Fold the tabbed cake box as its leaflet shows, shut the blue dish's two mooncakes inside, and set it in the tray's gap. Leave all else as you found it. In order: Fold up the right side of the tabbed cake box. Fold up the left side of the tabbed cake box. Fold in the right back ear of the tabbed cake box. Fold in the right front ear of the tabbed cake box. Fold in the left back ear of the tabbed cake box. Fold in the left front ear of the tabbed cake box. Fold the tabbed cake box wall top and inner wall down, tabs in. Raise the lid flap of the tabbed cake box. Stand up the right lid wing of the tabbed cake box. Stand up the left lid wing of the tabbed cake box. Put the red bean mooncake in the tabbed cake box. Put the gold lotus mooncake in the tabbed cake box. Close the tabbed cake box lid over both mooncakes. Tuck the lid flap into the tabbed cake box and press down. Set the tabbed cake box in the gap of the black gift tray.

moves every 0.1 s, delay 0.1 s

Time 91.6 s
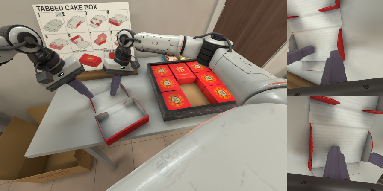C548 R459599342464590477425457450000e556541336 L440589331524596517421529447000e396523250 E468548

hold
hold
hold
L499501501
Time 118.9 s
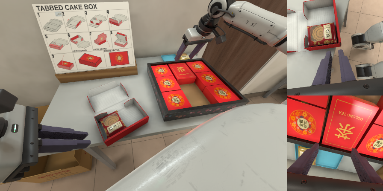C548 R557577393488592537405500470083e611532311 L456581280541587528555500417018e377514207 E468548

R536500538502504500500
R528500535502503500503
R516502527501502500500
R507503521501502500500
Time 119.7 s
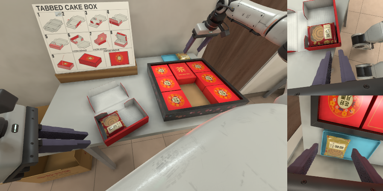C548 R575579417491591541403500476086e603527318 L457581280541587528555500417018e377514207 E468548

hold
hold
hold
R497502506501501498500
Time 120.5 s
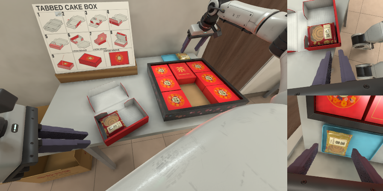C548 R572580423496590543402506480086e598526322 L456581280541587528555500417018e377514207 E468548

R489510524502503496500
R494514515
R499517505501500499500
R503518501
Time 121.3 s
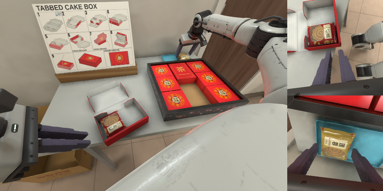C548 R569594431502589545402510483086e587529328 L457581280541587528555500417018e377514207 E468548

R500505500
R500502500
hold
R500500500500500500497
R500500500500500500496
hold
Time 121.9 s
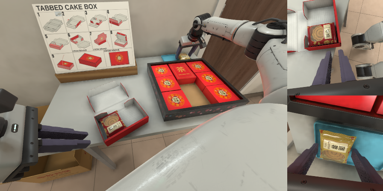C548 R569596432502589545402510483086e587530328 L457581280541587528555500417018e377514207 E468548

hold
R500500500500500500497
hold
R500500500500500500497
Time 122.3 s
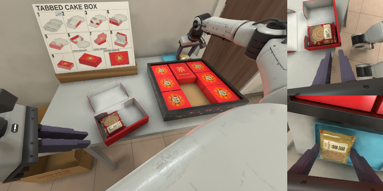C548 R569596432502589545402510483079e587530328 L457581280541587528555500417018e377514207 E468548

hold
R500500500500500500497
hold
R500500500500500500497
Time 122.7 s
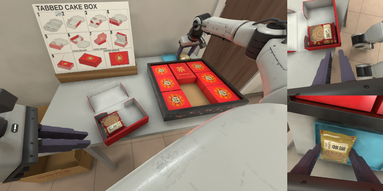C548 R569596432502589545402510483073e587530328 L457581280541587528555500417018e377514207 E468548

hold
R500500500500500500497
hold
R500500500500500500497
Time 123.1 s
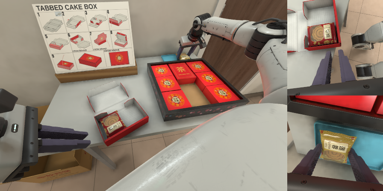C548 R569596432502589545402510483069e587530328 L457581280541587528555500417018e377514207 E468548

hold
hold
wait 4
R498489500
R496476499
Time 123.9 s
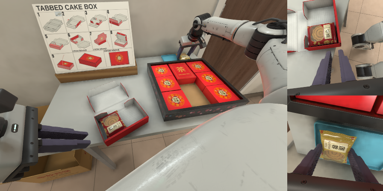C548 R569595432502589545402510483067e587530328 L457581280541587528555500417018e377514207 E468548

R492463494
R487459486
R480471473500499500500e518486489
R473488462499497501500
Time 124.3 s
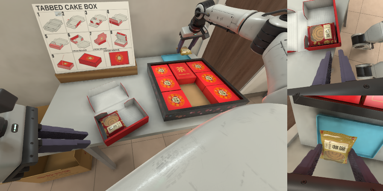C548 R566581428502589545402510483067e589525327 L457581280541587528555500417018e377514207 E468548

R470498457499496501500
R470501456499495501500
R469501456499495502500
R469501455499495502500
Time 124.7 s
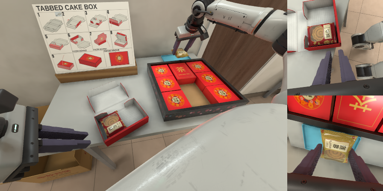C548 R553578411499589545403510478067e599524320 L457581280542587528555500417018e377514207 E468548

R469500455499495501500
R469500456498495501500
R469501456498495502500
R469501455499495502500e501497498
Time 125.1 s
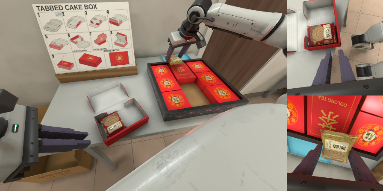C548 R540578391494589545405508471067e604526317 L457581280542587528555500417018e377514207 E468548

R469501455499495501500e499495500
R468500456498495501500e496494503
R468501456498495501500
R469501456499495501500
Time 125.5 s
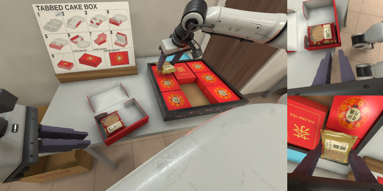C548 R526578372489589543407506464067e604524316 L457581280541587528555500417018e377514207 E468548

R470501456499495502500
R470500456498495502500
R469500456499495501500
R469500456499495501500e474483513
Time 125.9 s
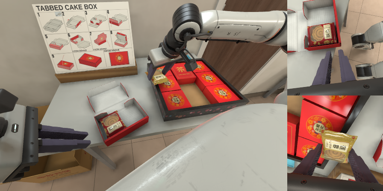C548 R512579352484590541410504457067e598521320 L456581280541587528555500417018e377514207 E468548

R469500456499495502500e471481512
R469500456499495502500
R469500456499495501500
R470500457499495501500
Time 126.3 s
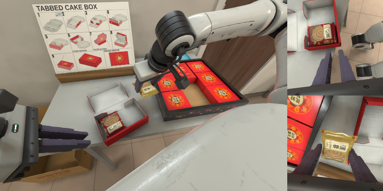C548 R499579332480589540413502451067e585514326 L457581280541587528555500417018e377514207 E468548

R473502460499496501500
R476505465499497501500e459486505
R484510478
R493514490
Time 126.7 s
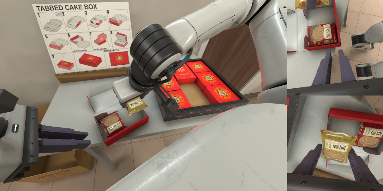C548 R487580315477589538416501446067e564507330 L457581280541587528555500417018e377514207 E468548

R498510497
hold
R500500500
hold
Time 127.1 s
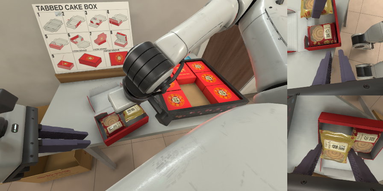C548 R485584312476590538416501446067e559507331 L457581280541587528555500417018e377514207 E468548

hold
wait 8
R500506499
R500513499
R500517499
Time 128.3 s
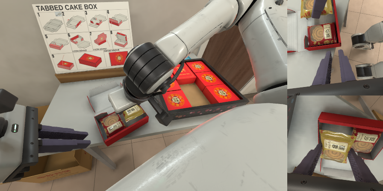C548 R485585312476590538416500446067e559508331 L456581280541587528555500417018e377514207 E468548

R500517500
R501516500
R502514501
R502512501
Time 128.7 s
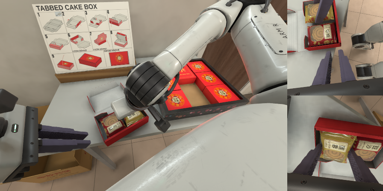C548 R485592312476590538416500445067e557512333 L457581280541587528555500417018e377514207 E468548

R501510500
R501507500500500500497
R501505500499500499496
R501504500499500499508
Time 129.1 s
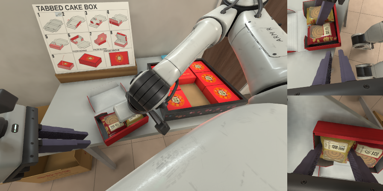C548 R485596312475589538416500445066e557515334 L456581280541587528555500417018e377514207 E468548

hold
R500504500500500499497
hold
hold
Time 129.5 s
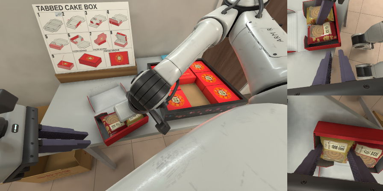C548 R485596312475589538416500446064e557515334 L456581280541587528555500417018e377514207 E468548

hold
hold
hold
hold
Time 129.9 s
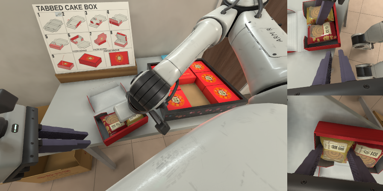C548 R485596312475589538416500445063e557515334 L456581280541587528555500417018e377514207 E468548

hold
R500500500500500500500
hold
hold
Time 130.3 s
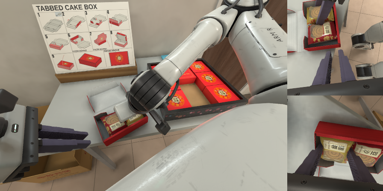C548 R485595312475589538416499445062e558515334 L456581280541587528555500417018e377514207 E468548

hold
R500500500500500500500
hold
hold
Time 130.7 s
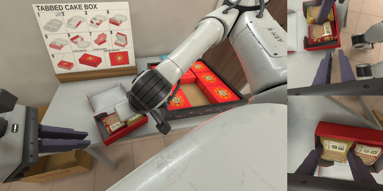C548 R485595312474589537416498445062e558515334 L457581280541587528555500417018e377514207 E468548

hold
R500500500500500500500
hold
hold
